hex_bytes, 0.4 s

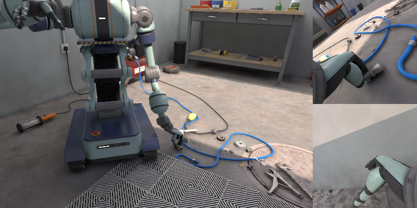R -353 47 723, 53 57 -63, -64 -22 -73, 96, tips 15 -12 123, 21 106 124, 4 106 125, -13 107 122. L 168 830 1240, 2 100 -5, -91 0 -42, 8, tips 17 -33 124, 23 -59 124, 7 -53 124, -10 -40 58. Camera 844, 1 39 92, 100 -3 0

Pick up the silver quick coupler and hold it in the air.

8008008008008008000008008008008008008008008008008008008007EA7F87A8800800800FFF7F37FB7F88027F5810800800800800800800
